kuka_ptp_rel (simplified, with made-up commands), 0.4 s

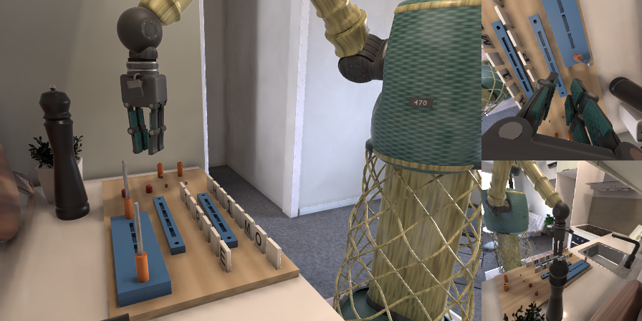R joints 138 13 -7 89 -8 -47 -33, 810 -410 201, 1 -1 -100, 42 -91 1, 23. Torso joints 729. Base. Camera 1230 187 381, -74 -60 -30, -63 78 0

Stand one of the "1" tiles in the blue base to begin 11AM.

PTP_REL {A1 0.00, A2 3.72, A3 2.15, A4 8.54, A5 -7.95, A6 8.13, A7 -13.15}
